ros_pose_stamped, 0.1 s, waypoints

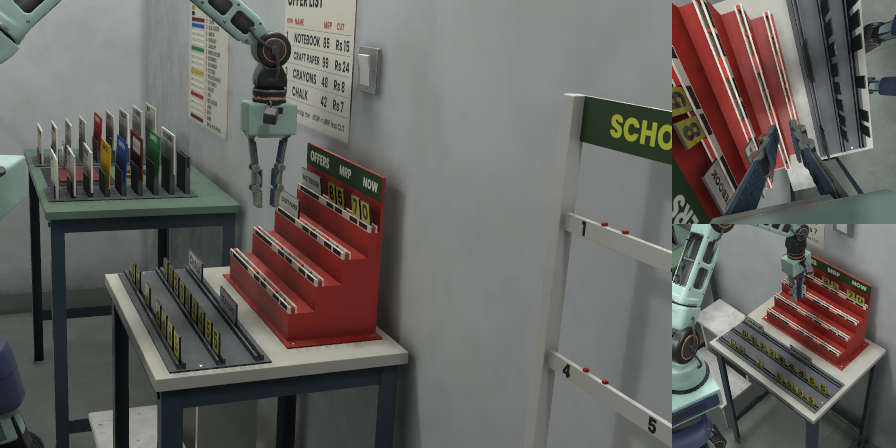R 541 202 199, 0 0 -100, -96 -29 0, 21. Base. Camera 509 -1495 572, 10 97 -24, 99 -9 5
pose: {position: {x: 0.5411, y: 0.2019, z: 0.1985}, orientation: {x: -0.803, y: 0.596, z: -0.001, w: 0.002}}
gripper: {position: 0.0210}
base: {forward: 0.0000, left: 0.0000, turn_left: 0.000}

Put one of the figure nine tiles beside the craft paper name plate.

pose: {position: {x: 0.5152, y: 0.1580, z: 0.1850}, orientation: {x: -0.803, y: 0.595, z: -0.002, w: -0.004}}
base: {forward: 0.0003, left: -0.0004, turn_left: 0.001}
